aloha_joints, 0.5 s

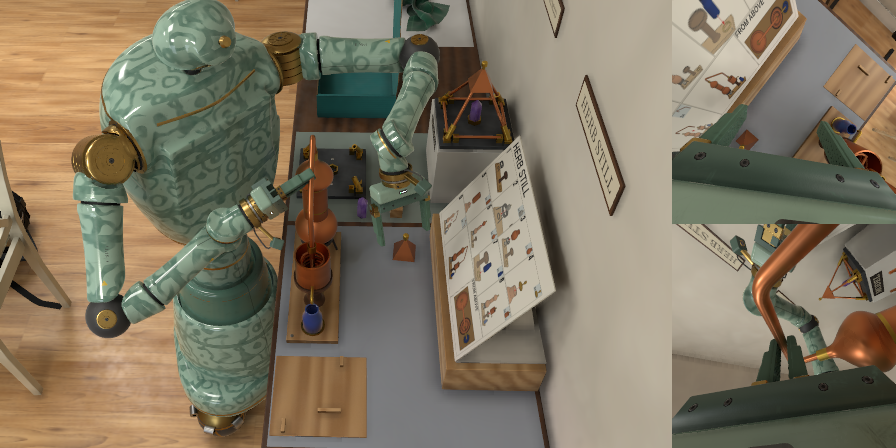R joints 40 34 -66 136 -30 -13 16, 326 66 359, 28 90 32, -32 41 -86, 11. L joints 102 46 -96 112 -127 85 23, 512 169 248, 35 -14 -93, -35 -94 0, 98. Torso joints 367. Base. Camera 1113 -612 1400, -47 45 -76, 70 72 -1
[1.787, 0.804, -1.671, 1.950, -2.215, 1.489, 0.401, 0.89, 0.693, 0.594, -1.158, 2.377, -0.518, -0.220, 0.276, 0.10, 0.367, 0.000, 0.000, 0.000]

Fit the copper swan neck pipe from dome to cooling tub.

[1.787, 0.804, -1.671, 1.950, -2.215, 1.489, 0.401, 0.89, 0.632, 0.587, -1.136, 2.353, -0.567, -0.167, 0.255, 0.00, 0.367, 0.000, 0.000, 0.000]
